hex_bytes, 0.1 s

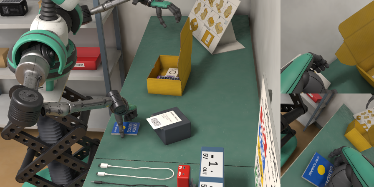R -140 966 1321, 5 100 2, 15 -3 99, 66, tips 15 -8 124, 15 101 125, 6 43 74, -10 40 66, -21 39 60. L 90 777 1903, 36 90 -26, -83 43 34, 59, tips 15 -10 125, 21 -84 125, 4 -84 125, -12 -84 121, -28 -86 109. Base. Camera 982, -4 53 85, 100 8 0

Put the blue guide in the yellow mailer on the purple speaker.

806804822800800800514800800800800800800800800800800800800800800800800800800800800800626800800800800800800800800800800800800800800800800800800
